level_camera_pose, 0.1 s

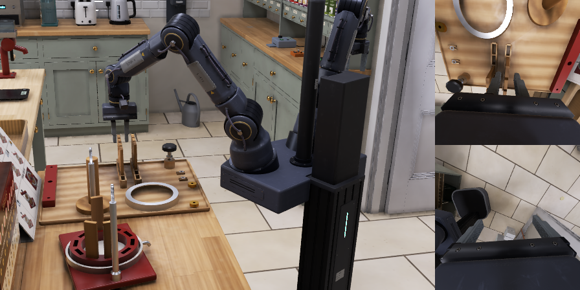R 578 538 2310, 0 100 0, 73 0 68, 110. L -310 679 1816, 0 100 -1, -97 0 -24, 28. Base. Camera 1704, 1 36 93, 100 -3 0
R644635827500600500573500568110 L423670704500600499403500476028 B500500500

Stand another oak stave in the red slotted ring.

L422672705500600500403500477028
